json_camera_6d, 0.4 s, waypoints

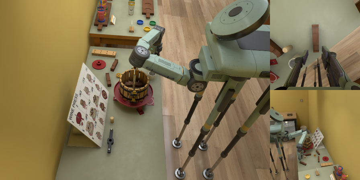R 137 -231 1673, -8 65 75, 68 -51 52, 42. Base. Camera 1180, 6 -66 -74
{"arm": {"position": [0.137, -0.231, 1.673], "rotation": [-0.725, -0.558, 0.404, 0.684, -0.511, 0.521], "gripper": 0.042}, "base": [0.000, 0.000, 0.000]}

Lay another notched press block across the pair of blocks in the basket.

{"arm": {"position": [0.139, -0.232, 1.679], "rotation": [-0.758, -0.535, 0.374, 0.647, -0.544, 0.534], "gripper": 0.042}, "base": [0.000, 0.000, 0.000]}
